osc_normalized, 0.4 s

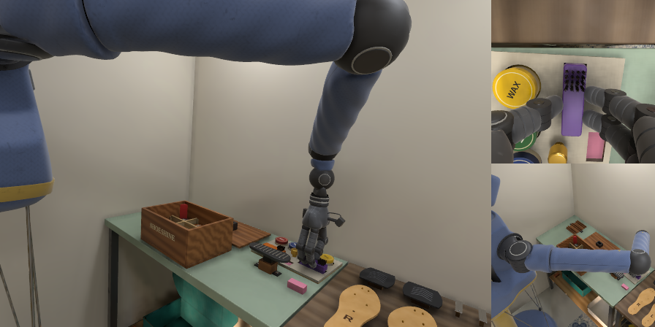R 751 -529 40, -2 0 -100, -99 14 2, 22, tips 0 -23 176, 15 21 178, -15 22 177. Base. Camera -38 -796 421, 81 57 -11, 58 -81 7

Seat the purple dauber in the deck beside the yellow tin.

[0.003, 0.008, -0.046, 0.000, 0.000, 0.000, 0.91, 0.000, 0.000, 0.000, 0.000, 0.000, 0.000, 0.000, 0.000, 0.000, 0.000, 0.000, 0.000]
